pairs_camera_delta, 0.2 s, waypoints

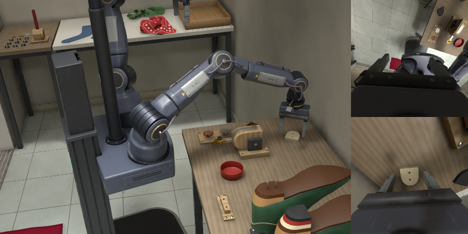R 476 59 1742, 6 86 50, -92 -15 37, 76. L 25 -412 1754, 6 86 50, 35 45 -82, 110. Base. Camera 990, -7 -86 -50

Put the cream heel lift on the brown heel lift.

R: position x=+1 y=+16 z=+10 rotation rx=+0.2 ry=+0.7 rz=-0.3 | L: position x=+0 y=+0 z=+0 | base forward=+0 left=+0 turn_left=+0.0
